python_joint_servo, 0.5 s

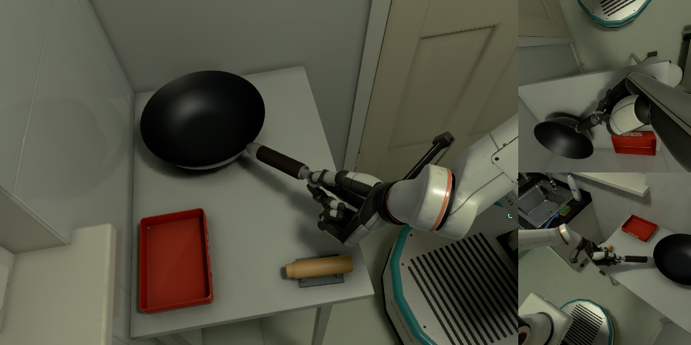R joints 0 10 125 136 -47 115, 558 -195 928, 47 -84 -27, -16 22 -96, 0, tips 22 61 173, 34 74 177, 9 76 174, -14 57 88, -30 57 79. Torso joints 465. Base. Camera 753 179 1611, -12 -53 -84, -94 33 -8
arm.servo_j([-0.006, 0.181, 2.189, 2.367, -0.820, 2.016])
arm.gripper.move(0.000)
arm.move_thumb(0.022, 0.061, 0.173)
arm.move_index(0.034, 0.074, 0.177)
arm.move_middle(0.009, 0.076, 0.174)
arm.move_ring(-0.014, 0.057, 0.088)
arm.move_little(-0.030, 0.057, 0.079)
torso.move(0.465)
base.move(0.000, 0.000, 0.000)

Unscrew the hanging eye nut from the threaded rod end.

arm.servo_j([-0.127, 0.463, 1.977, 2.564, -1.466, 1.692])
arm.move_thumb(0.025, 0.086, 0.162)
arm.move_index(0.029, 0.057, 0.170)
arm.move_middle(0.008, 0.066, 0.170)
arm.move_ring(-0.015, 0.059, 0.081)
arm.move_little(-0.030, 0.059, 0.073)
